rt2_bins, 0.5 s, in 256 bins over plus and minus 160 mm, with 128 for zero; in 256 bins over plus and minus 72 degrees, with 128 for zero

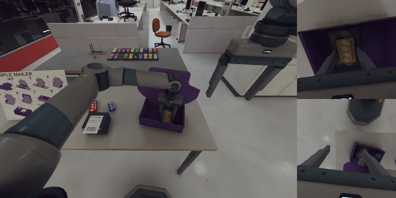R 442 -226 1133, 0 0 -100, 0 100 0, 114. L 572 -56 817, 0 0 -100, 11 99 0, 67. Base. Head 7 44. Camera 137 8 1382, 71 9 -70, 12 -99 0

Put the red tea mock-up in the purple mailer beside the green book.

0 128 128 128 128 128 128 27 129 169 218 128 128 128 121 128 128 128 128 128
